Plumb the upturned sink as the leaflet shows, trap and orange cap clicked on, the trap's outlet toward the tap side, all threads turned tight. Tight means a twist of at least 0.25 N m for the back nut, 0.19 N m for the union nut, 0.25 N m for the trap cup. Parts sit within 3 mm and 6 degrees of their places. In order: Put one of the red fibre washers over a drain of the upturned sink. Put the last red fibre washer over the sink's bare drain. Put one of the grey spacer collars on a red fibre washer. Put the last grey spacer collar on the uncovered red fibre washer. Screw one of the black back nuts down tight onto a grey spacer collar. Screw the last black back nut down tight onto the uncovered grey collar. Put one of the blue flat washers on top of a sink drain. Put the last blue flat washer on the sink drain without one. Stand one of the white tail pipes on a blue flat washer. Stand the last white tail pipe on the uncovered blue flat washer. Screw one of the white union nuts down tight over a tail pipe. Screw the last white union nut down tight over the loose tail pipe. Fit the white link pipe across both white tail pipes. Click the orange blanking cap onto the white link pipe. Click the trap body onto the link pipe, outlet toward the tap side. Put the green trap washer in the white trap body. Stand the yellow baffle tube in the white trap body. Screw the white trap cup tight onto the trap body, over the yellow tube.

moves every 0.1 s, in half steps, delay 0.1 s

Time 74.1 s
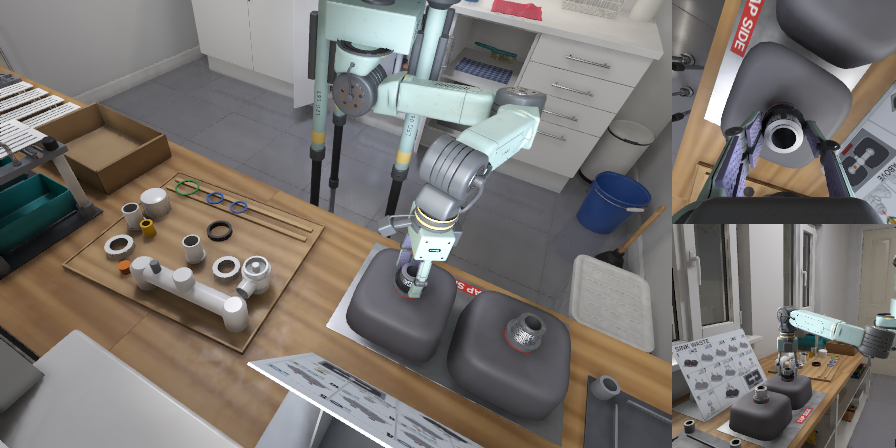C547 R545636350500600500481500402054e599590420

R498500499500612500500
R498500499500612500500
R498500499500610500500e500500500
R498500499500612500500e500484506
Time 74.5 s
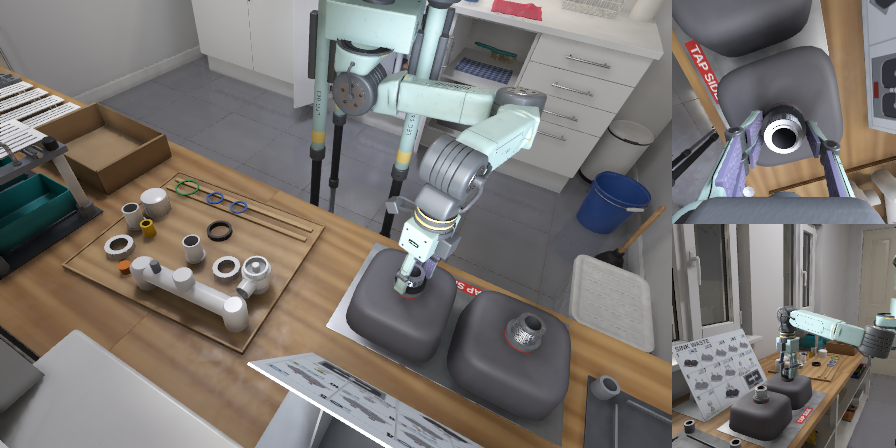C547 R545636350500600500422500438054e599590420

R498500499500612500500
R498500499500612500500
R498500499500610500500
R498500499500588500500
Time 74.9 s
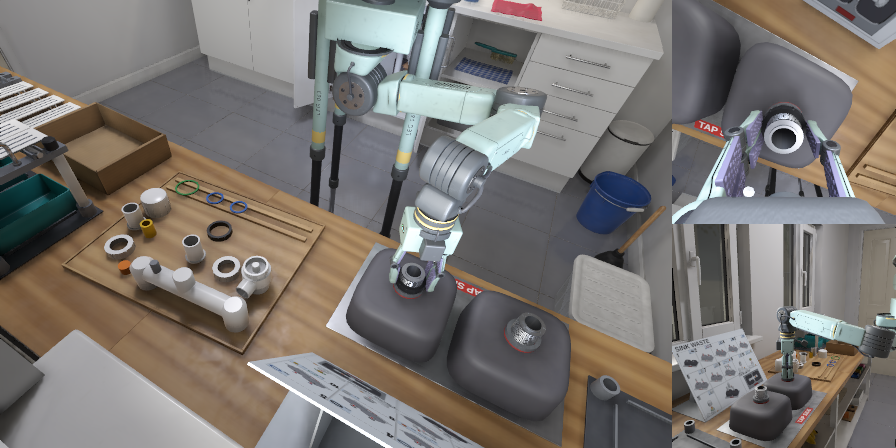C547 R545636350500600500401500515054e599590420

R498500499500544500500
hold
hold
R498500499500498500510
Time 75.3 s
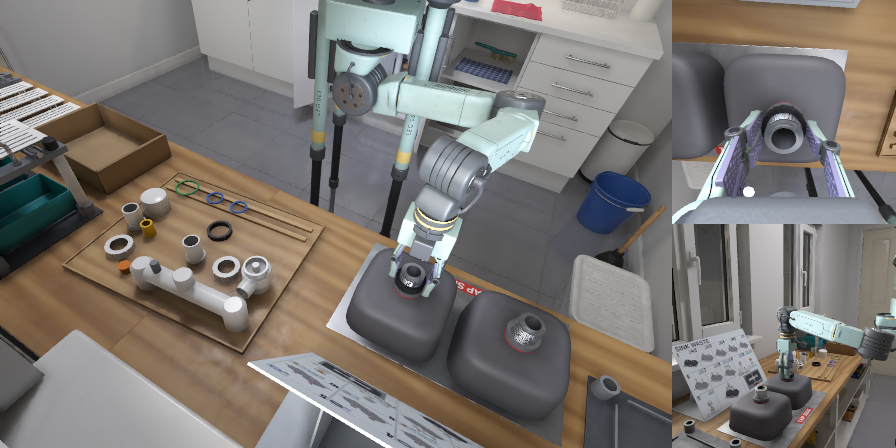C547 R545636350500600500410500543054e599592420

hold
hold
hold
R502500501500492500500
